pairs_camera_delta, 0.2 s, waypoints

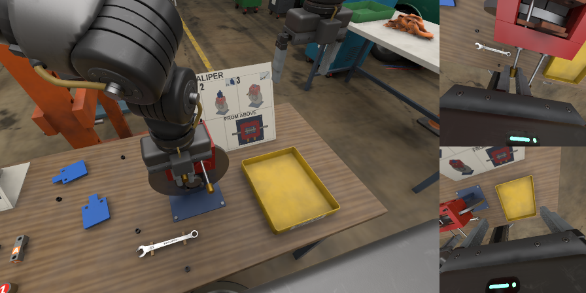R 182 -167 452, 0 66 75, 96 -22 19, 110. L -74 65 421, 0 65 76, 94 -25 21, 14. Base. Camera 616, 0 -66 -76

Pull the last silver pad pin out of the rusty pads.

R: position x=+1 y=+1 z=-3 rotation rx=+0.2 ry=+0.0 rz=+0.0 | L: position x=+10 y=+22 z=-20 rotation rx=-0.4 ry=+0.3 rz=-0.1 grip=-14 | base forward=+0 left=+0 turn_left=+0.0
